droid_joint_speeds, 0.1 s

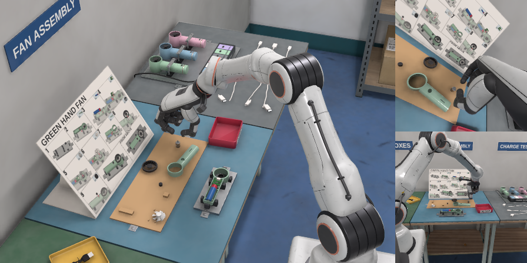R joints 48 38 86 34 41 -86, 603 -448 850, 0 0 -100, 100 -9 0, 8, tips 24 45 155, 25 88 156, 9 62 105, -14 57 94, -30 55 85. Torso joints 467. Base. Camera 152 858 2018, 22 -73 -64, -96 -26 -2

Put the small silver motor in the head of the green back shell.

[-0.03, 0.05, 0.08, 0.16, -0.13, -0.10, 0.94, 0.000, 0.000, 0.000, 0.000, 0.000, 0.000, 0.000, 0.000, 0.000, 0.000, 0.000, 0.000, 0.000, 0.000, 0.000, 0.000, 0.000, 0.000, 0.00]
